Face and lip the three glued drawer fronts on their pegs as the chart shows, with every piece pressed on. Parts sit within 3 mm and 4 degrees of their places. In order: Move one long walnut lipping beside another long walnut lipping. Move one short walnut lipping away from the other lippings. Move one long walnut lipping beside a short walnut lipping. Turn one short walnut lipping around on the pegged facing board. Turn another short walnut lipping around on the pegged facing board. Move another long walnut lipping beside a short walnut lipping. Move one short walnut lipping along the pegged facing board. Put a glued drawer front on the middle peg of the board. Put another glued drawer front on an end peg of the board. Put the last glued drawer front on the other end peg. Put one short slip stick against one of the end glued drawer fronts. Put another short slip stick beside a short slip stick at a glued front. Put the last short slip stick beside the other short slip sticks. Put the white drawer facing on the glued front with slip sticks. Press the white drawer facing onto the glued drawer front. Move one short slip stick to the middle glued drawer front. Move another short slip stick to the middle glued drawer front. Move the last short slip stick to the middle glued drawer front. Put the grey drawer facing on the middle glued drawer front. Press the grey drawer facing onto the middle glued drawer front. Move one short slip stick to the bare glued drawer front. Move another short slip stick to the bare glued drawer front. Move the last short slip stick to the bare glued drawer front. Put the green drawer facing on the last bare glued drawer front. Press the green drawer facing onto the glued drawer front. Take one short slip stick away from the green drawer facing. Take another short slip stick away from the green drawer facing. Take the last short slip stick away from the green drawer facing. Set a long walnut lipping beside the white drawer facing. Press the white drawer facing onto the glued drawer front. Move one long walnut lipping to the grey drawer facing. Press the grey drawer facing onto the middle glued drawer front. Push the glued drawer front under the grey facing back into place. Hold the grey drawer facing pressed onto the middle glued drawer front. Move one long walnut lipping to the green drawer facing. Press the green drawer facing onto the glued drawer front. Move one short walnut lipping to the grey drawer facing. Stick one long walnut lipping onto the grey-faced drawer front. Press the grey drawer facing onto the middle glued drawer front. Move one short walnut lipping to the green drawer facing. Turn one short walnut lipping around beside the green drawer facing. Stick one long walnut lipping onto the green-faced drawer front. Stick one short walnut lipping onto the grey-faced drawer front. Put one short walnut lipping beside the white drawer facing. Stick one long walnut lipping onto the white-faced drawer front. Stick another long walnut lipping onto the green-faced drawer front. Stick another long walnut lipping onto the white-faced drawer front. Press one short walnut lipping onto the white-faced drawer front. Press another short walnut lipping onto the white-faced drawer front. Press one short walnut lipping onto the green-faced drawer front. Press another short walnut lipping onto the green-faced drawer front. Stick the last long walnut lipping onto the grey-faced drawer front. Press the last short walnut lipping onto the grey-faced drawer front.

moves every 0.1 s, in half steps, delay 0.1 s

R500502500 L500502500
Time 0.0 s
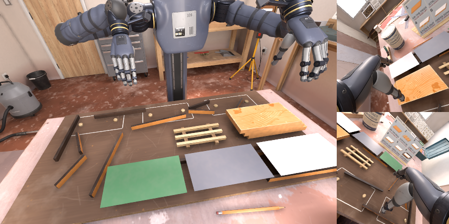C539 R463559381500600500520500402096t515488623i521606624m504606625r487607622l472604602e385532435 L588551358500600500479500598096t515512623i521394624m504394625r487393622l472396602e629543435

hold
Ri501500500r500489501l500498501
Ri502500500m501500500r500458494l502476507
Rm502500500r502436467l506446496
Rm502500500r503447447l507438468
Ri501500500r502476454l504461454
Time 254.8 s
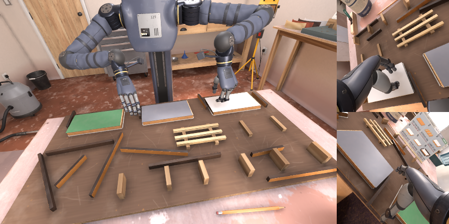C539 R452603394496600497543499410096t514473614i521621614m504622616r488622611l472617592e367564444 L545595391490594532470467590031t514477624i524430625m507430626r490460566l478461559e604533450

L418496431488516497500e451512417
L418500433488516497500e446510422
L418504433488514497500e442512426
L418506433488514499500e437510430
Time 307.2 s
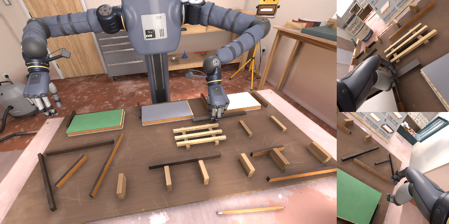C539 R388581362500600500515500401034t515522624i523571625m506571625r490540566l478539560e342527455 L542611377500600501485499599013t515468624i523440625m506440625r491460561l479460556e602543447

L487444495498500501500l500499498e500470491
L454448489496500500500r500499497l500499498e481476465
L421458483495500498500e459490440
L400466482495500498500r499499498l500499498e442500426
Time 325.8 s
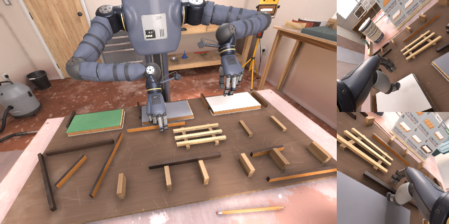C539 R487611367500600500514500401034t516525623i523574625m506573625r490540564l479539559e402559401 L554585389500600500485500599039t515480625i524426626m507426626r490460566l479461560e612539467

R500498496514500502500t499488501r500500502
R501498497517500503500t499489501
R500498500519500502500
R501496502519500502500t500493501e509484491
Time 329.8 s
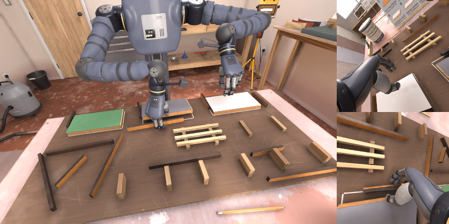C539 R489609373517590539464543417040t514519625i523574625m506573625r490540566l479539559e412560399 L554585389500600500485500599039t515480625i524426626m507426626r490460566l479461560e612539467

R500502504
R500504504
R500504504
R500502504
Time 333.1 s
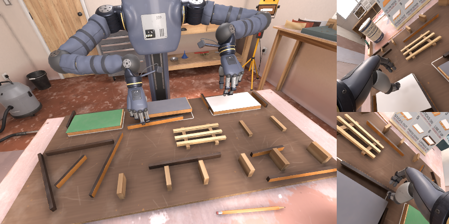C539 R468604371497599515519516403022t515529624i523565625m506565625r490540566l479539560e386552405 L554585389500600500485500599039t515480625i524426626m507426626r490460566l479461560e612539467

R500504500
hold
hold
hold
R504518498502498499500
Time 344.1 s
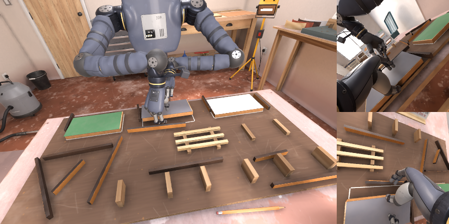C539 R490599369517590539465543417039t515520625i524574626m506574625r490540566l479539559e414554397 L486609403489589456520545587059t514490625i524416626m507416626r490460566l479461560e577572437

R488508493481482507500 L504500498t494477496e500494496
R484508490477478507500 L503498501t495479496
R483508493475478508500 L502498504t496485497
R481508494472478507500 L501496511t502508502
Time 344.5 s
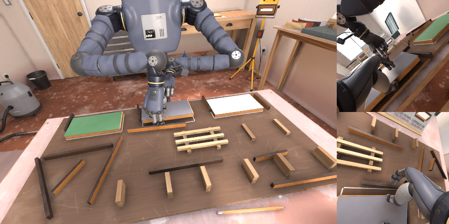C539 R487601367509596528474529408039t515520625i524574626m506574625r490540566l479539559e411553397 L486608403489589455520547586040t509471622i524416626m507416626r490460566l479461560e577572437

R479508494471476505500 L507478510t504516503
R479508494473476504500 L516462506t506519503
R479510494473478504500 L526458503504498498500t505514501e522472494
R481510494472478502500 L534462501510494497500e523468493
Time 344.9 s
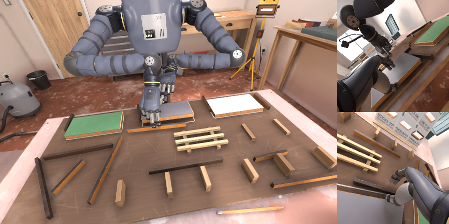C539 R482602365501600508490508401039t515520625i524574626m506574625r490540566l479539559e404553398 L488603405489588454520547586051t512482624i524416626m507416626r490460566l479461560e579571437

R479510494473476500500 L547476500517486498500t501504500e527470500
R479510494475478499500 L557488499523482498500
R483510497477480498500 L562494499527480496500
R488514497481486498500 L564494498529478495500
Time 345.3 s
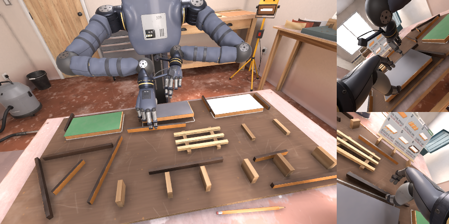C539 R477604362501599486509486401039t515520625i524574626m506574625r490540566l479539559e393553402 L499597406495594467512534593060t515490625i524416626m507416626r490460566l479461560e587564439

R492526497491492500500 L565496497530478497500
R497534499e495506504 L561496497526482498500e536464514
R501532497e501504502 L548496499520486499500e528468511
R502524495499500498500e503504501 L533498499513488500500e517478507
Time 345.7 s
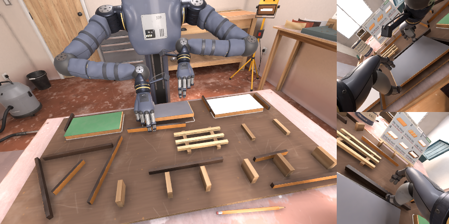C539 R476608362503598480514480403039t515520625i524574626m506574625r490540566l479539559e391555403 L512596406500599484499516599060t515491625i524416626m507416626r490460566l479461560e593559442

R502516490 L516502501509494500500e508488503
R501506488 L504502500
R502504486 L501502497500500500500
R503506483 L501502497
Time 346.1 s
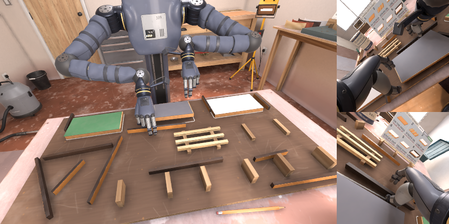C539 R476611360503598480514479403040t515519625i524574626m506574625r490540566l479539559e391556403 L516596406501600492494508599060t515491625i524416626m507416626r490460566l479461560e595556443

R502506486
R502506486
R502506486
R503506488t501502499
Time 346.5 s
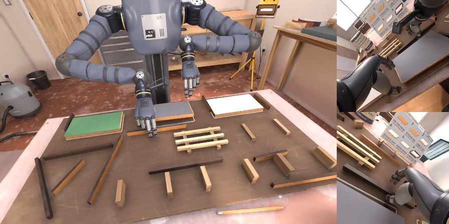C539 R477611357503598480514479403040t515519625i524574626m506574625r490540566l479539559e392556403 L516596406501600491494509599060t515491625i524416626m507416626r490460566l479461560e595556443

hold
R501502497
R499492503
R495478507
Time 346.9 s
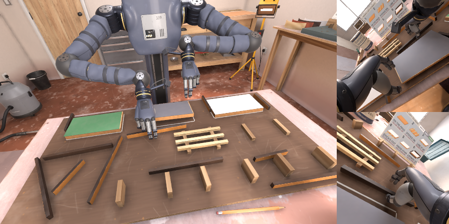C539 R477611356503598480514480403039t515520624i524574626m506574625r490540566l479539559e393556403 L516596406501600491494509599060t515491625i524416626m507416626r490460566l479461560e595556443

R487464506501500502500t500500501
R470458503505500502500
R438464501510500502500e443460515
R411472499512500501500e421456530
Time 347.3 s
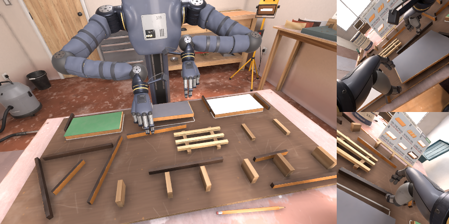C539 R472603357503598482514482403039t515520625i524574626m506574625r490540566l479539559e385550404 L516596406500600491494509599060t515491625i524416626m507416626r490460566l479461560e595556443

R396476502514500502500e413452540
R394476502516500501500e418452547
R398476501516500501500
R407478501514500502500
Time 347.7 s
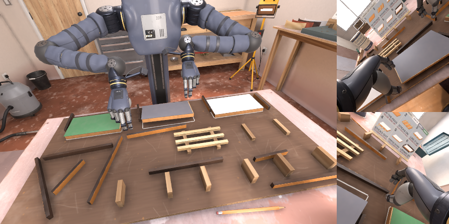C539 R452598358501600491514491401039t515520625i524574626m506574625r490540566l479539559e371542411 L516596406501600491494509599060t515491625i524416626m507416626r490460566l479461560e595556443

R425482501511500504500
R447490501508500503500
R475496499504500500500
hold
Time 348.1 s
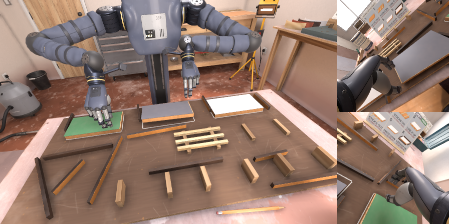C539 R435593358500600500515500401039t515520625i524574626m506574625r490540566l479539559e360537421 L516596406501600491494509599060t515491625i524416626m507416626r490460566l479461560e595556443

R502502499
hold
hold
hold
R501500502
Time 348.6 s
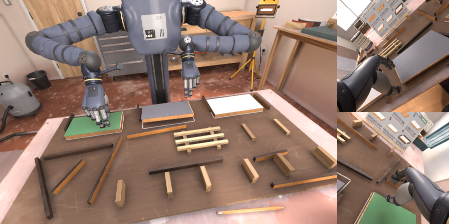C539 R434593358500600500515500401039t515520625i524574626m506574625r490540566l479539559e360537421 L516596406501600491494509599060t515491625i524416626m507416626r490460566l479461560e595556443

hold
hold
R500502500
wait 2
L488506499496504500500
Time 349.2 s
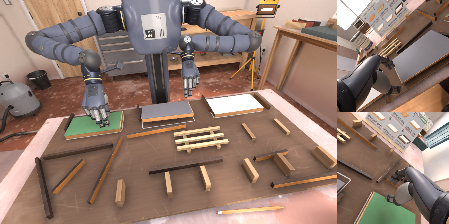C539 R434593358500600500515500401039t515520625i524574626m506574625r490540566l479539559e359536421 L516596406501600491494509599060t515491625i524416626m507416626r490460566l479461560e595556443

L470508497487508500500
L450512493480514501500
L434514492476520501500
L427516491471522501500e454530474
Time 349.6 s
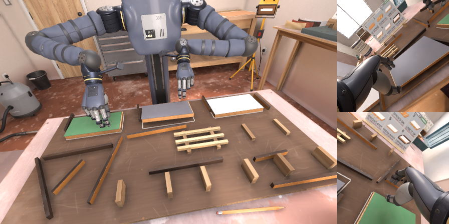C539 R434593358500600500515500401039t515520625i524574626m506574625r490540566l479539559e359536421 L506597404499598478504522597060t515491625i524416626m507416626r490460566l479461560e589562439

L427518491468522502500e455528475
L431516491471520505500e460526482
L438516492476518505500e467522487
L455520495482514504500
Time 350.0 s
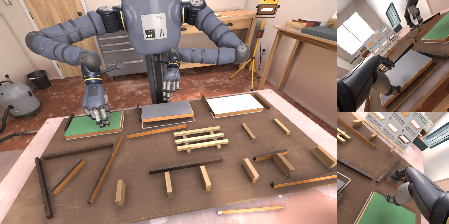C539 R434593358500600500515500401039t515520625i524574626m506574625r490540566l479539559e359536421 L490600401492591458518542589060t515491625i524416626m507416626r490460566l479461560e579568435

L474528497488508503500
L490532498495504503500
L497534499
L503526496
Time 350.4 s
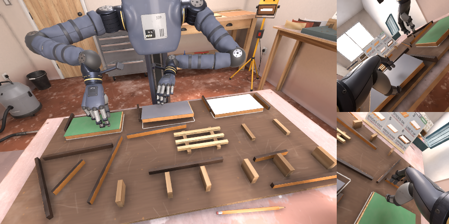C539 R434593358500600500515500401039t515520625i524574626m506574625r490540566l479539559e359536421 L486605401489588454521547586060t515491625i524416626m507416626r490460566l479461560e578571436

L503514492
L503506492
L502504490
L500502491
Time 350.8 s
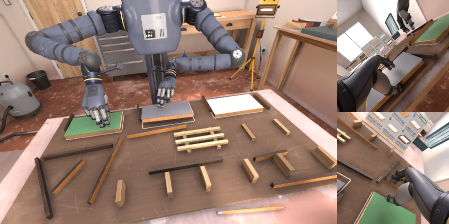C539 R434593358500600500515500401039t515520625i524574626m506574625r490540566l479539559e359536421 L487608399489588454521547586060t515491625i524416626m507416626r490460566l479461560e578571437

L499502494e497492490
L499502494
L500502491
L500502491
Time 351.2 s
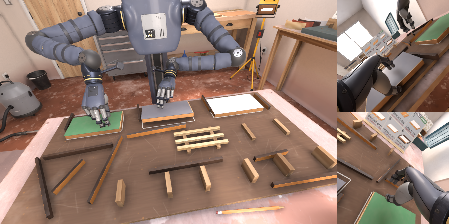C539 R434593358500600500515500401039t515520625i524574626m506574625r490540566l479539559e359537421 L486608398489588454520547586061t515492625i524416626m507416626r490460566l479461560e578570436

L501502493t500498500
L499502494
L499502494t500497500
L499502494
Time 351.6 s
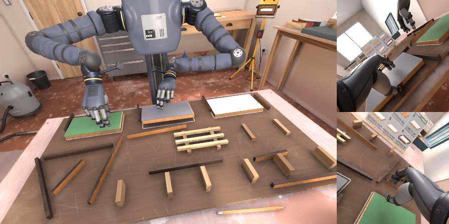C539 R434593358500600500515500401039t515520625i524574626m506574625r490540566l479539559e359536421 L486608397489588454520547586061t515492625i524416626m507416626r490460566l479461560e578570436

L501502493
L502502495
L502502495t500497499
hold
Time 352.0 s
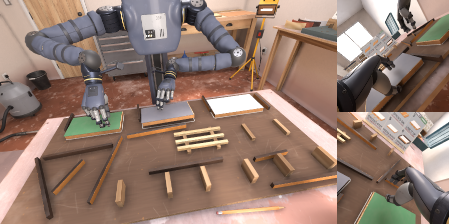C539 R434593358500600500515500401039t515520625i524574626m506574625r490540566l479539559e359536421 L486608395489588454520547586060t515491625i524416626m507416626r490460566l479461560e578570435

hold
hold
Lt499499500
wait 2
Lt499499501
L501504497
hold
L501502497t499499500
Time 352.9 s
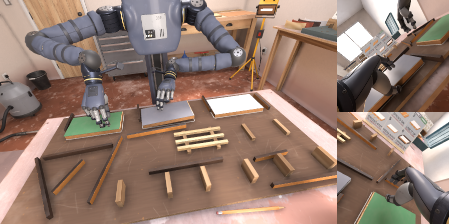C539 R434593358500600500515500401039t515520625i524574626m506574625r490540566l479539559e359536421 L486608395489588454520547586060t515491625i524416626m507416626r490460566l479461560e578570435

Lt499499500
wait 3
L501504502
L501504506
L501502506
L500502504
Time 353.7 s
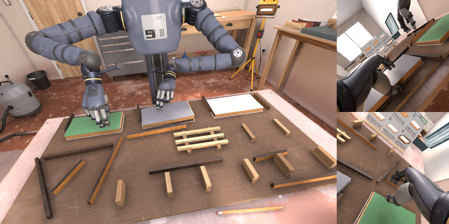C539 R434593358500600500515500401039t515520625i524574626m506574625r490540566l479539559e359536421 L486608396489588454520547586059t514490625i524416626m507416626r490460566l479461560e578570435

Lt501500500
Lt501501500
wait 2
L514500506
L530498512
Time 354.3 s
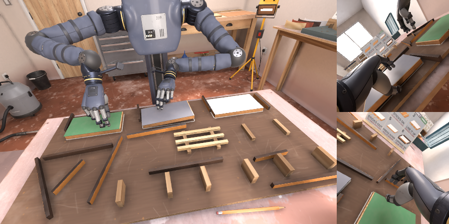C539 R434593358500600500515500401039t515520625i524574626m506574625r490540566l479539559e359536421 L486608396489588454520547586060t515491625i524416626m507416626r490460566l479461560e577570436

L545500514e543478519
L554500509e550470525
L557500508e554470534
L557502508e553470536
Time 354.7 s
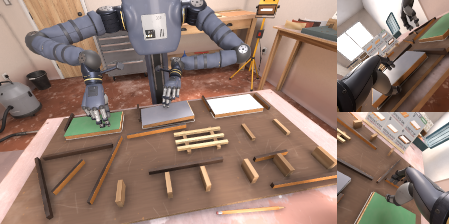C539 R434593358500600500515500401039t515520625i524574626m506574625r490540566l479539559e359536421 L494607399489588454520547586060t515491625i524416626m507416626r490460566l479461560e586567440

L545502505
L529502499
R500502500 L515502495
L510504493
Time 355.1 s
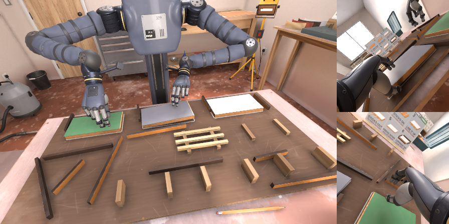C539 R434593358500600500515500401039t515520625i524574626m506574625r490540566l479539559e359537421 L504607400489588454521547586060t515491625i524416626m507416626r490460566l479461560e594562447

L506504495
L505502496
L502502495
L502502495
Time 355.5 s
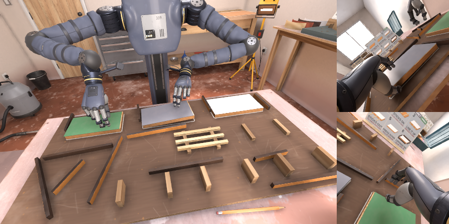C539 R434593358500600500515500401039t515520625i524574626m506574625r490540566l479539559e359537421 L505607398489588454520547586060t515491625i524416626m507416626r490460566l479461560e596561447

L500502496
L500502496
hold
hold
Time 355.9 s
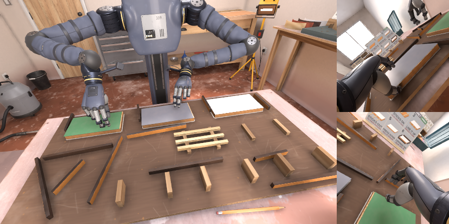C539 R434593358500600500515500401039t515520625i524574626m506574625r490540566l479539559e359537421 L505607397489588454520547586061t515491625i524416626m507416626r490460566l479461560e595561447

hold
Lt499499500
Lt499498500
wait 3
R527502500507500501500 L501500506t500501500i500508500m500505500
R558504501515500504500 L499494512i500511500
R586508498522500505500e570498430 L502478508i500505500m500505500
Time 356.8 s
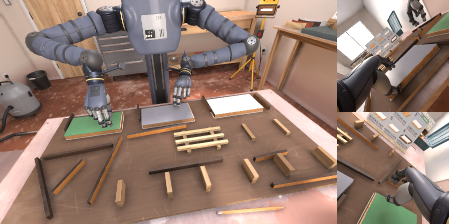C539 R438593359500600504515504401039t515520625i524574626m506574625r490540566l479539559e361537419 L505606398489588454521547586058t515491625i524419626m507418626r490460566l479461560e595561447

R602512499527500505500e589496423 L503462501502500499500i500504500m500506500
R609514500529500504500 L501462497510500497500t500498500m500502500
R610520502529500504500 L499476498518500496500t501487499i499508499m499505498r500500499l500500498
R607528501529500504500 L499490498524500495500t500493500i500501500m500502500r500500501l501500500
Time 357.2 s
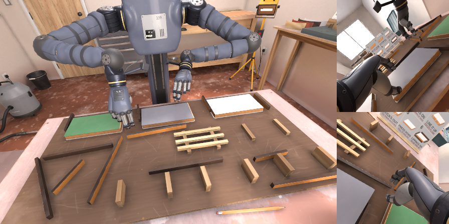C539 R460595360497597524514524404039t515520625i524574626m506574625r490540566l479539559e380538404 L505599399490590458521543588052t515491625i524425626m507424626r490460566l479461560e596557446

R601532502527500505500 L500496496526500494500t500497500i500501500m500503500e495464471
R579532502521500503500 L500500496526500494500t500488498i499505499m500507499r500500499l500500499
R554528501514500502500 L505498496526500494500t500497500i500499500m499500500r499500500l500500501
R527518500 L529488486522498494500t500492499i500502499m500502499r500500499l500500499
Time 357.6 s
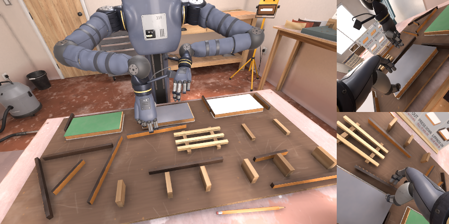C539 R479602361494591541513542410039t515520625i524574626m506574625r490540566l479539559e402542395 L506598399494597477522524594035t515480624i523430625m506429625r490460565l479461559e595551440

L557476476517498494500t500502501i501495501m500496501r500500501l500500501
L580468472513496498500e553436550
R501502502 L592466469509494500500e555436562
L600470467506494499500
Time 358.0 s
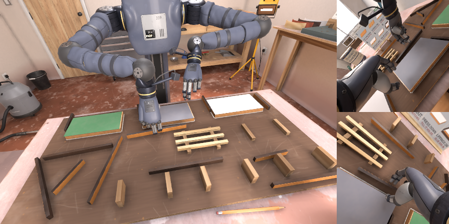C539 R481603361493590543513543411039t515520625i524574626m506574625r490540566l479539559e407543394 L519592394497599488521512597038t515479624i524426626m506427625r490460566l479461559e602541445

L600474473508496498500
L602476495508494498500
L601476515508494498500
L600482527508494498500
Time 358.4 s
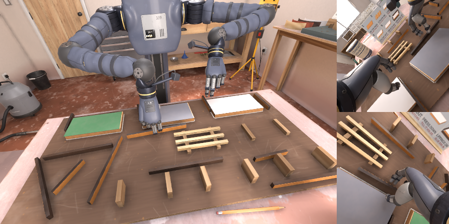C539 R481603361494590542513543411039t515520625i524574626m506574625r490540566l479539559e407543394 L541586391499600494516506598039t515480625i524426626m506426625r490460566l479461560e611532462

L595488531508494498500
L578494527506496499500
L555496518504498500500
L529500510504498498500
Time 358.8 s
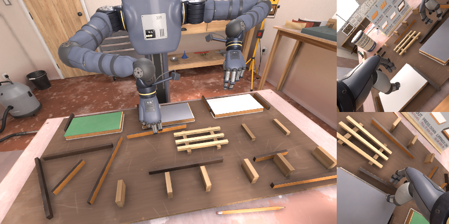C539 R481603361494590542513543411039t515520625i524574626m506574625r490540566l479539559e406543394 L560583397499600499513501599039t515480625i524426626m506426625r490460566l479461560e616528482

L511502504
hold
hold
R499518498
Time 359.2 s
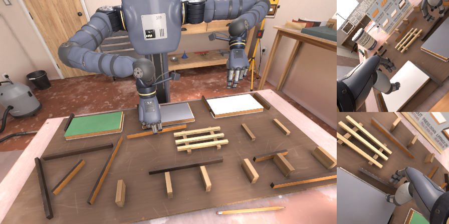C539 R481603361494590542513543411039t515520625i524574626m506574625r490540566l479539559e406543394 L562583398500600500513500599039t515480625i524426626m506426625r490460566l479461560e616527485

R499534498
R499536503502500499500
R499526507
R497514512e496498500
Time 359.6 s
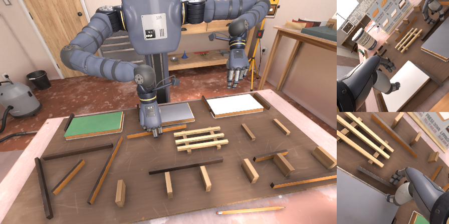C539 R481609361494590543513544411039t515520625i524574626m506574625r490540566l479539559e407546395 L562583398500600500513500599039t515480625i524426626m506426625r490460566l479461560e616527485

R497504517e491492500
R497502517
R497502517
R499502516
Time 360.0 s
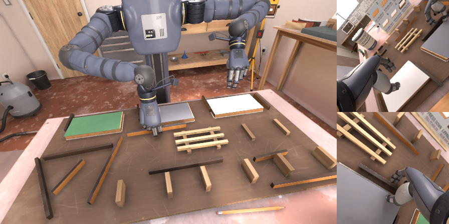C539 R480610365494590543513543411039t515520625i524574626m506574625r490540566l479539559e405546395 L562583398500600500513500599039t515480625i524426626m506426625r490460566l479461560e616527485

R498502514
R498502510
R499502507
R501504506
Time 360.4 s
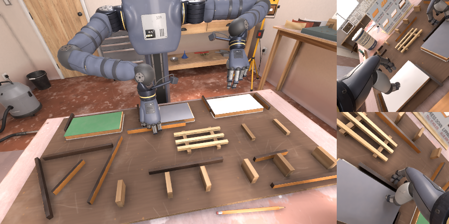C539 R480609367494590543513543411039t515520625i524574626m506574625r490540566l479539559e404546396 L562583398500600500513500599039t515480625i524426626m506426625r490460566l479461560e616527485

R500504504
R500502504
R498502505
hold
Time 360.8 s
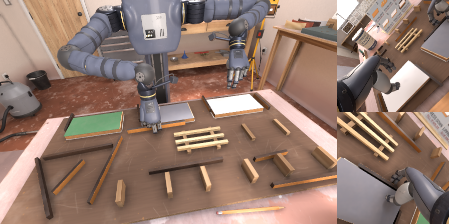C539 R480610368494590543513543411039t515520625i524574626m506574625r490540566l479539559e403546396 L562583398500600500513500599039t515480625i524426626m506426625r490460566l479461560e616527485

R500502504
hold
R500502504
hold
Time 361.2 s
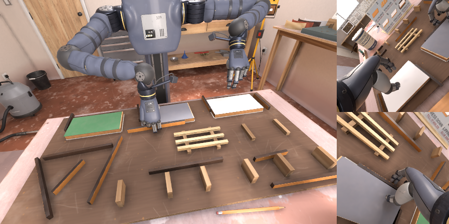C539 R480610369494590543513543411039t515520625i524574626m506574625r490540566l479539559e403546396 L562583398500600500513500599039t515480625i524426626m506426625r490460566l479461560e616527485

R499502503
R499502503
R500502504
hold
